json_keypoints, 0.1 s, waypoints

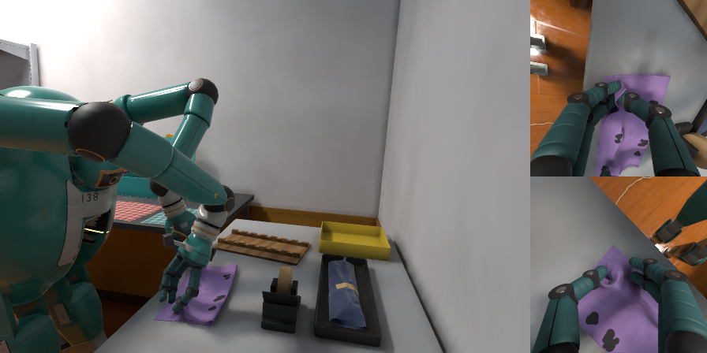R 410 -146 27, -31 -33 -89, -73 68 0, 30, tips 0 -24 146, 12 22 147, -12 23 146. L 388 61 26, 37 10 -92, 92 13 38, 0, tips 0 5 145, 12 -5 147, -12 -3 148. Base. Camera 694 -788 420, -15 98 -17, 99 16 5
{"right": {"points": [448.1, -105.8, 134.2, 428.7, -162.9, 27.4, 392.1, -128.6, 27.5], "thumb": [0.0, -24.5, 145.7], "index": [11.5, 22.4, 146.7], "middle": [-11.5, 23.2, 146.4]}, "left": {"points": [344.0, 49.7, 136.5, 397.4, 62.8, 29.4, 379.1, 60.1, 21.8], "thumb": [0.0, 4.7, 145.0], "index": [11.5, -4.7, 147.0], "middle": [-11.5, -2.5, 147.5]}, "base": [0.0, 0.0, 0.000]}

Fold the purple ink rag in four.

{"right": {"points": [447.6, -107.5, 134.4, 429.0, -164.4, 27.3, 391.8, -129.6, 27.4], "thumb": [0.0, -25.1, 145.4], "index": [11.5, 22.4, 146.4], "middle": [-11.5, 23.7, 146.3]}, "left": {"points": [344.1, 49.5, 137.1, 397.5, 62.6, 30.0, 379.2, 59.9, 22.4], "thumb": [0.0, -8.9, 137.6], "index": [11.5, 7.9, 140.9], "middle": [-11.5, 10.3, 141.1]}, "base": [0.5, 0.0, 0.000]}
